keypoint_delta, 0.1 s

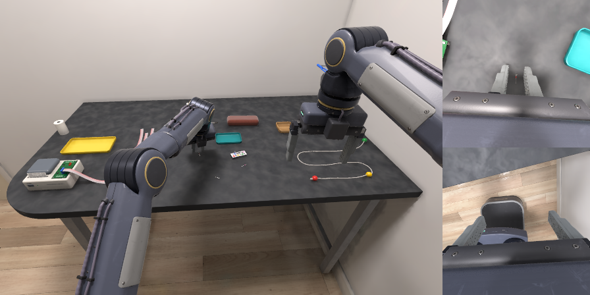R 215 317 373, 0 100 0, 100 0 -6, 110. L -93 530 675, -13 93 35, 94 0 35, 26. Camera 558, 0 62 79, 100 0 0

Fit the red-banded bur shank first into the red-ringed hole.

R500500500500500500500500500 L501502500484500495514500505
